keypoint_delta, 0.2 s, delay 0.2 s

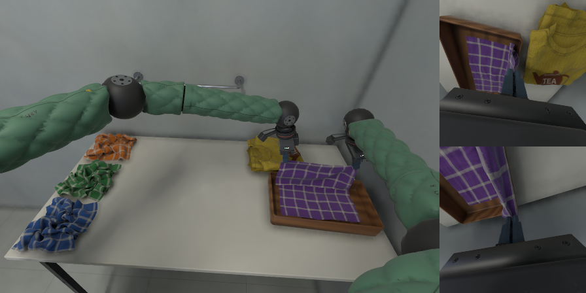R 534 587 607, 35 94 -1, 12 -3 99, 2. L 270 587 637, 21 98 1, 12 -3 99, 3. Base. Camera 745, 1 64 77, 100 -2 0

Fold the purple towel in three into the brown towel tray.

R500503492499501507498501498 L500503491499500509499501500 B500500500
